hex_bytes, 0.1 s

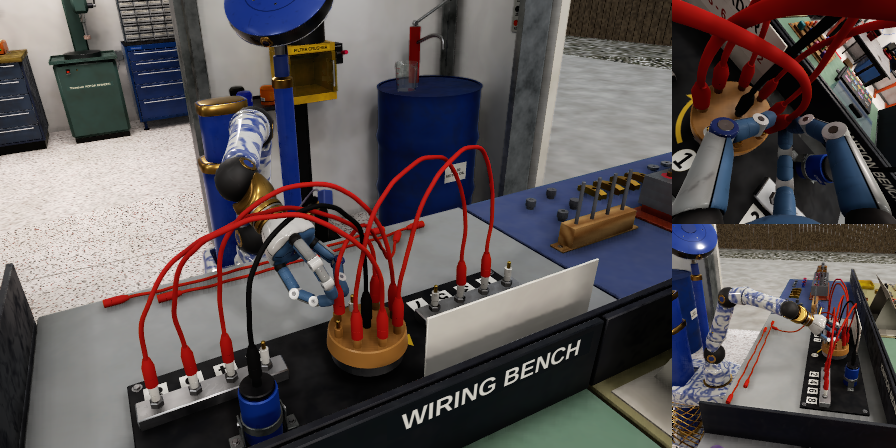R -23 430 626, 61 51 -61, -65 -11 -75, 9, tips 0 -18 146, 6 7 143, -8 7 144. Base. Camera 592, -2 45 89, 100 4 0

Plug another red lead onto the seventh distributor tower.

7E28008038147E97E6F21800800800800800800800800800800800800
